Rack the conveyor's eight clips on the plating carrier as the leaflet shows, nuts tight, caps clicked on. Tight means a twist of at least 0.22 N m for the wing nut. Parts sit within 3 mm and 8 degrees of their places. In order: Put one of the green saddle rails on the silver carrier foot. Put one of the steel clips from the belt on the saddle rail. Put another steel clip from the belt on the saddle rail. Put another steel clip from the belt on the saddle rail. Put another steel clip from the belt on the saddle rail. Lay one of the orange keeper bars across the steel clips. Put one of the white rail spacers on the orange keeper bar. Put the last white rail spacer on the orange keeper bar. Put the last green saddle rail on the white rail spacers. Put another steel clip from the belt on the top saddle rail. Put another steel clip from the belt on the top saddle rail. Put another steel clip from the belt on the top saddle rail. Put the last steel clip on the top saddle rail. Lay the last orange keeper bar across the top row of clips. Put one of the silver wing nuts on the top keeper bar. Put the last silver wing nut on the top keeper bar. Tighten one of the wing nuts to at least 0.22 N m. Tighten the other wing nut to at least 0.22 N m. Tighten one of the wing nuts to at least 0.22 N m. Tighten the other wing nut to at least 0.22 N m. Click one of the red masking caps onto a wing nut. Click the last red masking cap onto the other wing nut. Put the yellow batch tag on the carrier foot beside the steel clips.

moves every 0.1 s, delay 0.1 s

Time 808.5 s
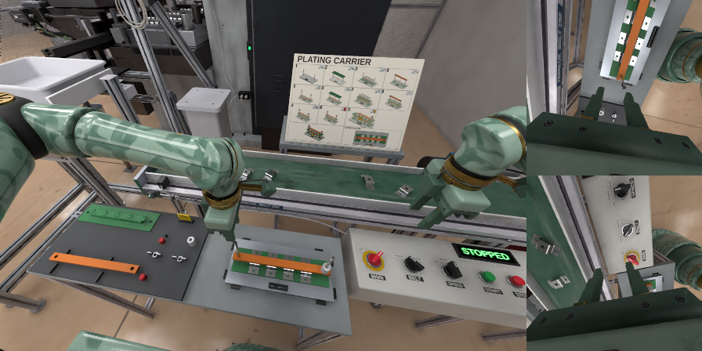C546 R590593306500600500483500401041e631540247 L478603306502600501485501401036e410534308 E509546

L441526513500514501500
L446532512500513501500
L453535510500511501500
L466531508501508501500
L478523505501505501500
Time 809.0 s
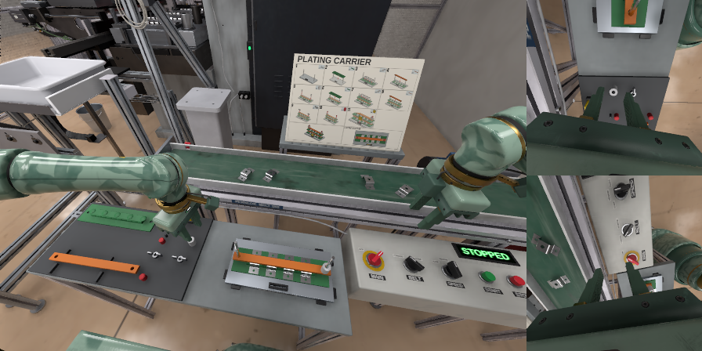C546 R590593306500600500483500401041e631540247 L450618312501600500462500407036e385544291 E509546

L489512502
L497504500
hold
hold
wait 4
L500508499
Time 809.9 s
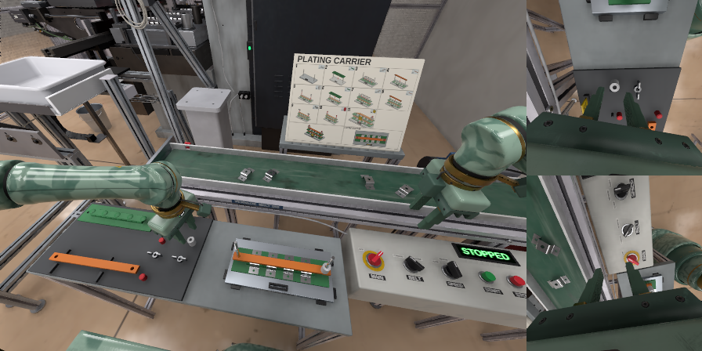C546 R590593306500600500483500401041e631540247 L446623313500600501459501409036e382546287 E509546

L499516499
L499519500
L500518500
L500516499
L500513499
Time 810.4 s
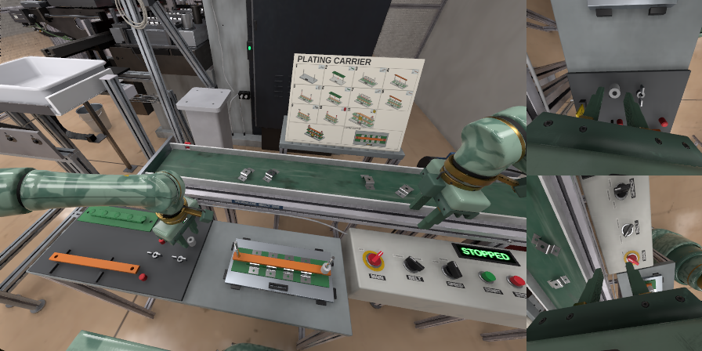C546 R590593306500600500483500401041e631540247 L446631313500600501459500409036e383550288 E509546

L500507499
L500502499500500500464
hold
hold
hold
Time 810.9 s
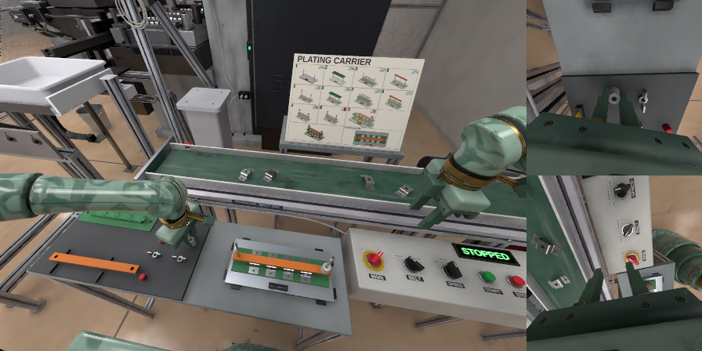C546 R590593306500600500483500401041e631540247 L446634313500600501459500409018e384552288 E509546

L500498500
L500489500
L501478499
L508466497
L518457494
L530454490
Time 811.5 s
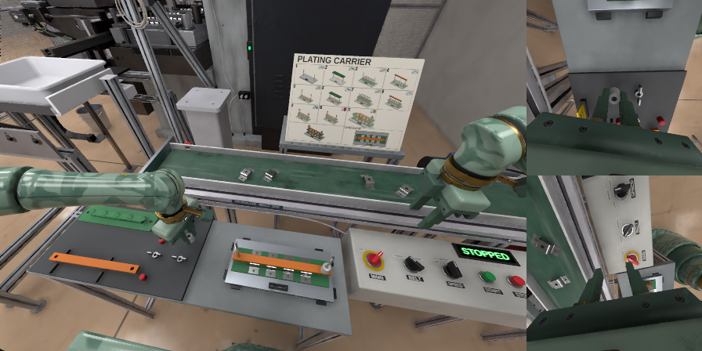C546 R590593306500600500483500401041e631540247 L448626312500600501460501409018e383548288 E509546

L539456486
L545461483
L549467482
L552478481
L550488482
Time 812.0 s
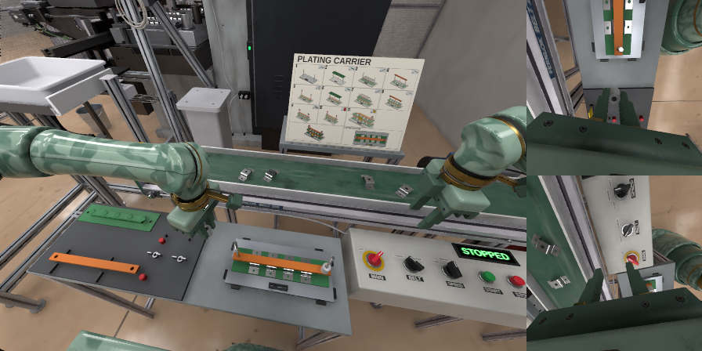C546 R590593306500600500483500401041e631540247 L469604305500600501460501409018e397538302 E509546

L540498486
L527504490
L513504494
hold
hold
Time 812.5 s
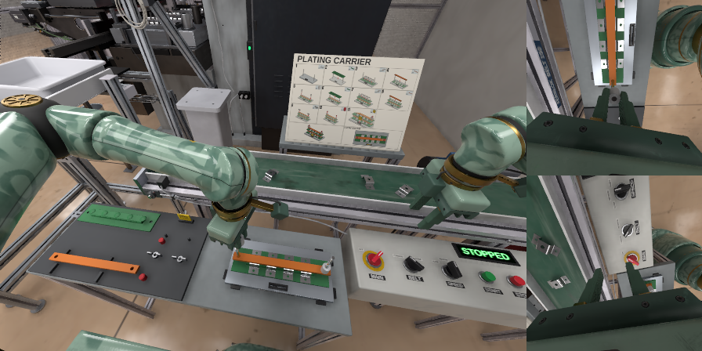C546 R590593306500600500483500401041e630540247 L487602299500600501460501409018e416536311 E509546

L500500500
hold
hold
hold
L492502503
L486505505
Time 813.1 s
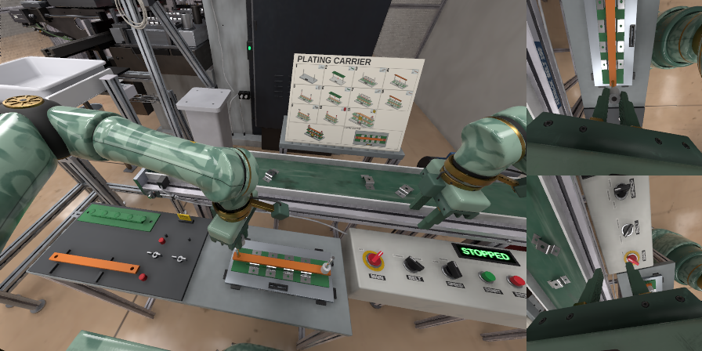C546 R590593306500600500483500401041e631540247 L487602299500600501459501409018e416536311 E509546

L489507504
L496507501
L500507500
L501507500
L500504500
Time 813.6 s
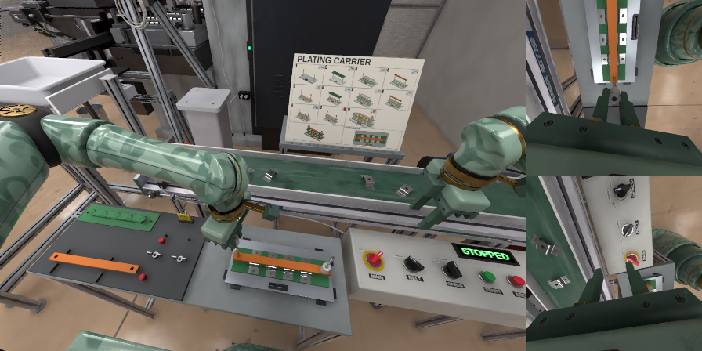C546 R590593306500600500483500401041e630540247 L483606300500600500460501409018e412539309 E509546

hold
L500500499
hold
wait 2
L500510500
L500520500
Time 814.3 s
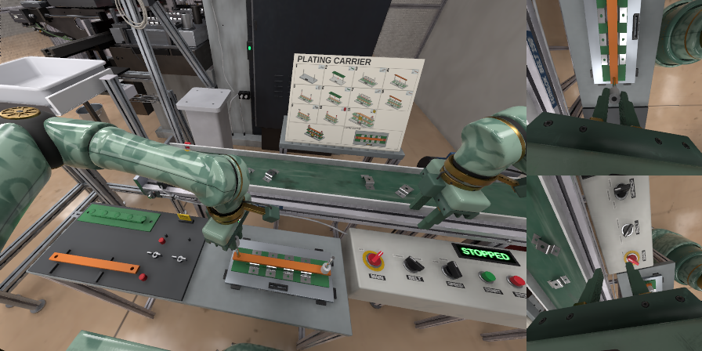C546 R590593306500600500483500401041e631540247 L483608300500600501459501409018e412540309 E509546

L500520500
L499514500
L499507499
L500502499
hold
